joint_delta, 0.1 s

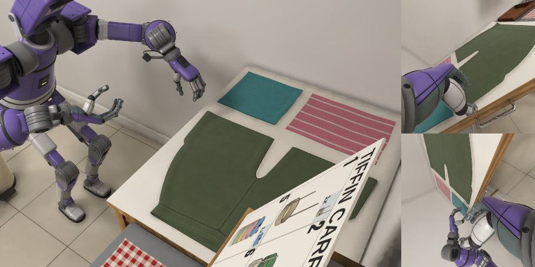R joints 110 64 -64 109 -50 34 -64, 568 -85 1042, 16 91 38, 43 28 -86, 47, tips 15 16 124, 21 78 125, 4 78 125, -12 78 122. L joints 117 35 -57 88 51 -87 42, 675 162 933, 7 0 -100, -100 0 -7, 47, tips 15 -16 124, 21 -77 125, 4 -77 126, -12 -78 122. Torso joints 255. Base. Camera 1340 -688 1744, -43 59 -68, 82 57 -3

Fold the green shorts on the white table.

R462507513492692368670500t500500500i500500501m500500500r500500500 L501500500500500499500499t500500500i500500500r500500500 T499 B500500500
